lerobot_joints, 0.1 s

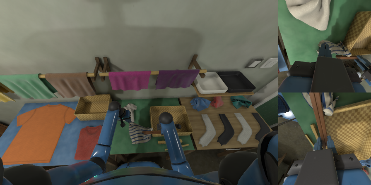R joints -9 -11 116 -6 -106 -80, 359 -194 892, 0 -11 -99, 100 -4 0, 21. L joints -13 5 99 19 -99 16, 455 56 898, 0 -33 -95, 0 -95 33, 2. Torso joints 765. Base. Head -3 52. Camera 106 -4 1684, 62 -3 -78, -5 -100 0
{"right_j1.pos": -9.4, "right_j2.pos": -10.9, "right_j3.pos": 116.3, "right_j4.pos": -6.4, "right_j5.pos": -106.4, "right_j6.pos": -80.0, "right_grip.pos": 22, "left_j1.pos": -13.0, "left_j2.pos": 4.9, "left_j3.pos": 98.7, "left_j4.pos": 18.9, "left_j5.pos": -98.8, "left_j6.pos": 16.5, "left_grip.pos": 2, "t1.pos": 764.8, "forward.pos": 0.0, "left.pos": 0.0, "turn_left.pos": 0.0, "pan.pos": -3.0, "tilt.pos": 51.6}

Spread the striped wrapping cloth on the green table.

{"right_j1.pos": -9.4, "right_j2.pos": -11.0, "right_j3.pos": 116.3, "right_j4.pos": -6.4, "right_j5.pos": -106.5, "right_j6.pos": -80.0, "right_grip.pos": 14, "left_j1.pos": -13.7, "left_j2.pos": 6.4, "left_j3.pos": 99.2, "left_j4.pos": 19.0, "left_j5.pos": -100.4, "left_j6.pos": 17.9, "left_grip.pos": 5, "t1.pos": 764.9, "forward.pos": -0.1, "left.pos": 0.0, "turn_left.pos": 0.0, "pan.pos": -3.0, "tilt.pos": 51.6}
